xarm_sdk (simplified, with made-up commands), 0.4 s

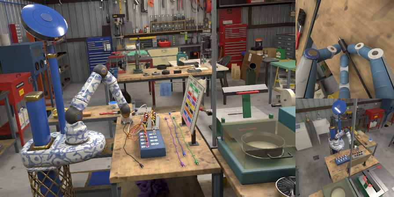R 370 405 917, 0 74 -67, 0 -67 -74, 16, tips 0 -17 147, 14 6 146, -14 7 146. Base. Camera 471 -1662 1685, 3 96 -27, 100 -6 -7
arm.set_servo_cartesian([370.0, 405.3, 916.7, -132.1, 0.1, 0.1])
arm.set_gripper_position(96)
arm.move_thumb(0.0, -16.8, 146.5)
arm.move_index(14.3, 6.5, 145.7)
arm.move_middle(-14.1, 6.6, 145.6)
base.move(0.0, 0.0, 0.0)

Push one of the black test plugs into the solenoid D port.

arm.set_servo_cartesian([370.4, 407.1, 912.3, -132.1, 0.1, 0.1])
arm.set_gripper_position(66)
arm.move_index(5.1, 3.3, 145.2)
arm.move_middle(-4.8, 3.3, 145.2)
